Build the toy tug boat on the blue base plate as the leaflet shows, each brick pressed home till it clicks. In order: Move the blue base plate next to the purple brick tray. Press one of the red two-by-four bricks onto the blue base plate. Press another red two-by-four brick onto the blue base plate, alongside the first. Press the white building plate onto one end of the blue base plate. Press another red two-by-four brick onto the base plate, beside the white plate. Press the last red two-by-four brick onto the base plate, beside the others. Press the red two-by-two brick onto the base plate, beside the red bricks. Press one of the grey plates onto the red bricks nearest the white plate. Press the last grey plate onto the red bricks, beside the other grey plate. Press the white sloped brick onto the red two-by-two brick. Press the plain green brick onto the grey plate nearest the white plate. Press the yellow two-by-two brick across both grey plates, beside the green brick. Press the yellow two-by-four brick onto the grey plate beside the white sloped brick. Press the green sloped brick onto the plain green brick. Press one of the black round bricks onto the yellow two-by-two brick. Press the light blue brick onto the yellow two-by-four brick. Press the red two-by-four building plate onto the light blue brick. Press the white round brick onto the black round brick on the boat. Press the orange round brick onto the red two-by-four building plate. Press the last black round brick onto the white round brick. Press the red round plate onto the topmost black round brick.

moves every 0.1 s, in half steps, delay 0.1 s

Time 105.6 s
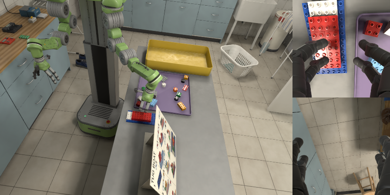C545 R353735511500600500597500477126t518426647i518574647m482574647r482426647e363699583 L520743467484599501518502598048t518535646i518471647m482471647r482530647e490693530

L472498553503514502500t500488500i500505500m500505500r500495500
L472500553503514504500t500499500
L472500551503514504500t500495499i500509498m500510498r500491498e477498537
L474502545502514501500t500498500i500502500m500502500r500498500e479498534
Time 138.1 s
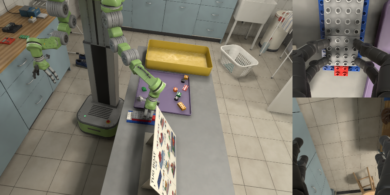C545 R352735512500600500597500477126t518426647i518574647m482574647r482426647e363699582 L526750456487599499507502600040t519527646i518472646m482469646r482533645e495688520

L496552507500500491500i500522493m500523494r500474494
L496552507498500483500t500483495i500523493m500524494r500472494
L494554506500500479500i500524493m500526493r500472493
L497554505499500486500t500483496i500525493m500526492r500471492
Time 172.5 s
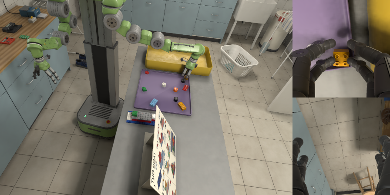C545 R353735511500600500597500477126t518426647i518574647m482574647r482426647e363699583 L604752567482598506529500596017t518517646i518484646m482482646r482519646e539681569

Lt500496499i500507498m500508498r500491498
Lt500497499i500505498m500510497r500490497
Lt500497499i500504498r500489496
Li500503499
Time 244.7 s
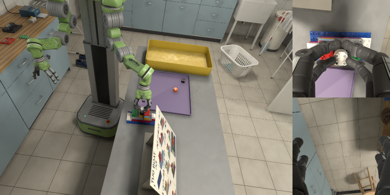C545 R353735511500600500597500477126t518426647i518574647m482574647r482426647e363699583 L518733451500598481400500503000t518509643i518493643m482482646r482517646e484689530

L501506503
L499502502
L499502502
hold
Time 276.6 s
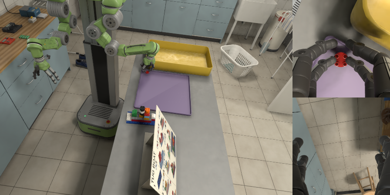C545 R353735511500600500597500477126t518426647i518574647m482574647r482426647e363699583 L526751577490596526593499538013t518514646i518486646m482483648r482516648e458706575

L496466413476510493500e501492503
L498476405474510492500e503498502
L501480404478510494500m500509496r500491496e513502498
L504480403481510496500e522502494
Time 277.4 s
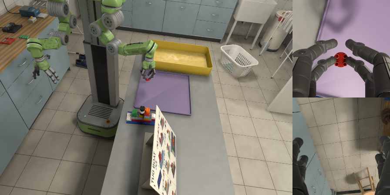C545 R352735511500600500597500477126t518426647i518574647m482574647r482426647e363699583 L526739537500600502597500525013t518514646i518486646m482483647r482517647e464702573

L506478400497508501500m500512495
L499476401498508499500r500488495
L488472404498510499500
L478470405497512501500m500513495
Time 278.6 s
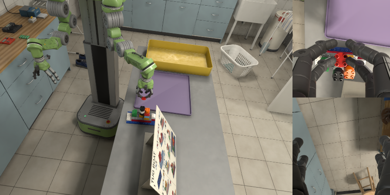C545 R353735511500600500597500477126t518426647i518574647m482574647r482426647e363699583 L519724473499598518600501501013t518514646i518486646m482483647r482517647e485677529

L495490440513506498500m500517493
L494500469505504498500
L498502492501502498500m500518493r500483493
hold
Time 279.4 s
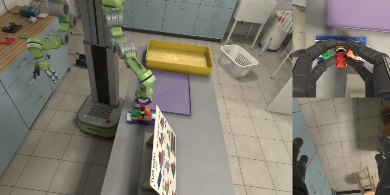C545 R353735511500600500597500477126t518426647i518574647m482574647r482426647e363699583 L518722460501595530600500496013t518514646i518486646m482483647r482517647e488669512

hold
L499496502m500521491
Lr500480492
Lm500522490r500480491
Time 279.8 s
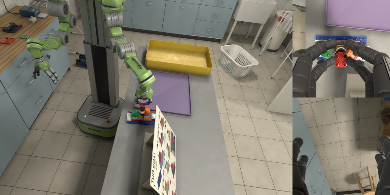C545 R353735511500600500597500477126t518426647i518574647m482574647r482426647e363699583 L518722459501595530600500496013t518514646i518486646m482483647r482517647e488669512

hold
Lr500479491
L497500501504500500500m500523490
L498508499513502501500r500478490
L498514499519502499500m500524489
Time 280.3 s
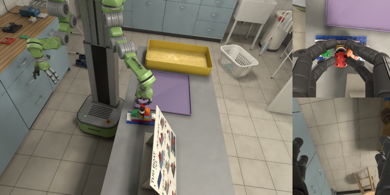C545 R353735511500600500597500477126t518426647i518574647m482574647r482426647e363699583 L518722459501595531600500497013t518514646i518486646m482483647r482517647e488669511

L499516502512500500500
L498514503r500477490
L500510504m500525488
L498506503r500476489
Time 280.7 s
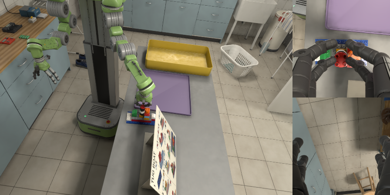C545 R353735511500600500597500477126t518426647i518574647m482574647r482426647e363699583 L518726459500592540600501496013t518514646i518486646m482483647r482517647e489667506

L498502503
Lm500526488
L498502503r500475488
hold
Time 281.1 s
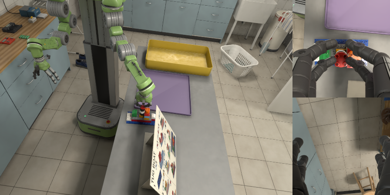C545 R353735511500600500597500477126t518426647i518574647m482574647r482426647e363699583 L518727459501592539600501496013t518514646i518486646m482483647r482517647e489668506

L498500503m500527487
L498504503r500474488
L498512503
L498518503m500528486r500473487
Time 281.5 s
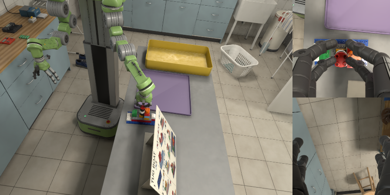C545 R353735511500600500597500477126t518426647i518574647m482574647r482426647e363699583 L518727459501592539600501496013t518514646i518486646m482483647r482517647e489669506

L498520503
L498520503502500501500m500529486
L498524503
L498528503r500472486
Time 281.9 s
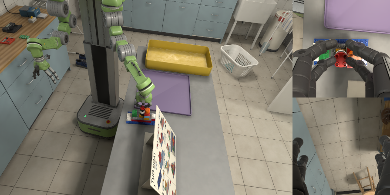C545 R352735511500600500597500477126t518426647i518574647m482574647r482426647e363699583 L518728459501592538600500496013t518514646i518486646m482483647r482517647e489670506

Lm500530485
L498524503r500471486
L498518503m500530485
L500510504m500531485r500470486
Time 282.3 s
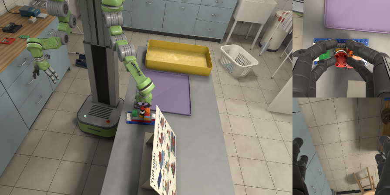C545 R352735512500600500597500477126t518426647i518574647m482574647r482426647e363699583 L518728459502593538600500496013t518514646i518486646m482483647r482517647e489671506

L498504503
L498500503r500469485
Lm500532484
Lr500468485
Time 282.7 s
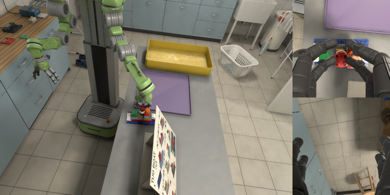C545 R353735511500600500597500477126t518426647i518574647m482574647r482426647e363699583 L518728459501592539600501496013t518514646i518486646m482484647r482517647e489669506

L498500503
Lm500532483r500468484
Lt500505500i500495500m500528484r500472485
L498500503t500511500i500489500m500522486r500479487
L498498503t500515500i500485500m500514488r500486489
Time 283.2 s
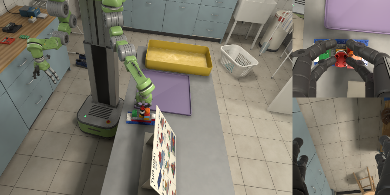C545 R353735511500600500597500477126t518426647i518574647m482574647r482426647e363699583 L518728459501592539600501496018t518517646i518483646m482483647r482517647e489669506

Lt500517500i500482500m500506491r500494492
Lt500513500i500486500m500502493r500498494
Lm500499497r500501497
Lm500496499r500504499
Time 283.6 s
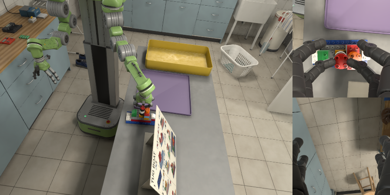C545 R353735511500600500597500477126t518426647i518574647m482574647r482426647e363699583 L518728459501592540600501496055t518536646i518465646m482482641r482519642e489669506

Lm500487504r500513504
Lm500483506r500517505
Lm500485505r500514504
Lr500509502
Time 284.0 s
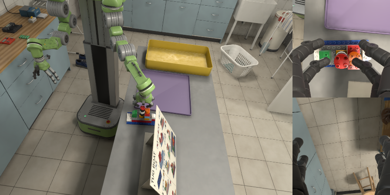C545 R353735511500600500597500477126t518426647i518574647m482574647r482426647e363699583 L518728459501592539600501496059t518537646i518463646m482469645r482531645e489669506

hold
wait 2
L498496503
hold
L498496503
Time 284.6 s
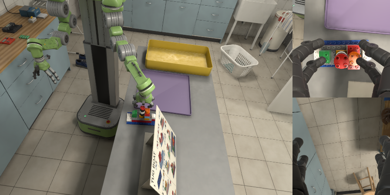C545 R353735511500600500597500477126t518426647i518574647m482574647r482426647e363699583 L518728459501592540600501496059t518537646i518463646m482463646r482537646e489669506

L498496503
hold
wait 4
L497496505
hold
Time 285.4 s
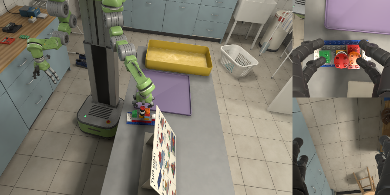C545 R353735511500600500597500477126t518426647i518574647m482574647r482426647e363699583 L518727459501592540600501496059t518537646i518463646m482463646r482537646e489668506

hold
hold
L500488512494500499500
L504478525488500500500
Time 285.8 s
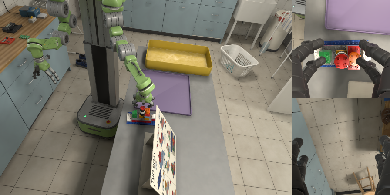C545 R353735511500600500597500477126t518426647i518574647m482574647r482426647e363699583 L518727459501592539600501496059t518537646i518463646m482463646r482537646e489668507

L510482552484500500500
L519492577479500500500
L525506590479500500500
L530518593482500499500
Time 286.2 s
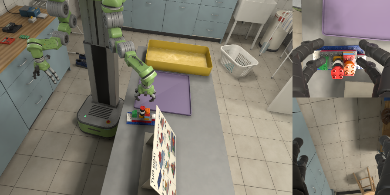C545 R353735511500600500597500477126t518426647i518574647m482574647r482426647e363699583 L522725471501597525600500496059t518537646i518463646m482463646r482537646e487673521

L534526590486500501500
L536530587487500502500
L532530578487500502500
L525524565488500500500
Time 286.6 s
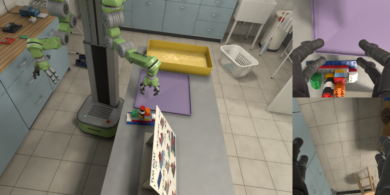C545 R353735511500600500597500477126t518426647i518574647m482574647r482426647e363699583 L529731490501599513600500495059t518537646i518463646m482463646r482537646e485686540

L514512540
Le502510505
hold
hold
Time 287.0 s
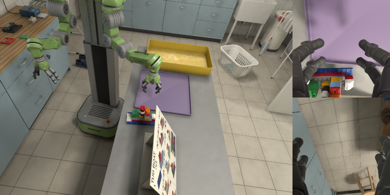C545 R353735511500600500597500477126t518426647i518574647m482574647r482426647e363699583 L532733496501600509600500495059t518537646i518463646m482463646r482537646e484692548

hold
hold
hold
hold
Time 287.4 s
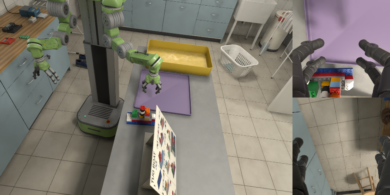C545 R353735511500600500597500477126t518426647i518574647m482574647r482426647e363699583 L532733496501600509600500495059t518537646i518463646m482463646r482537646e484692547

hold
hold
hold
hold
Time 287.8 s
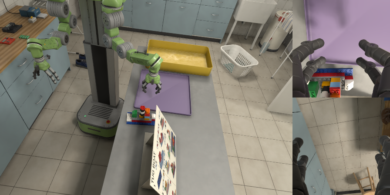C545 R353735511500600500597500477126t518426647i518574647m482574647r482426647e363699583 L532733496501600509600500495059t518537646i518463646m482463646r482537646e484692547

hold
hold
hold
hold
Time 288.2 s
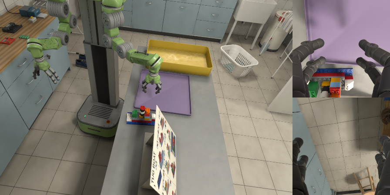C545 R353735511500600500597500477126t518426647i518574647m482574647r482426647e363699583 L532733496501600509600500495059t518537646i518463646m482463646r482537646e484692547

done
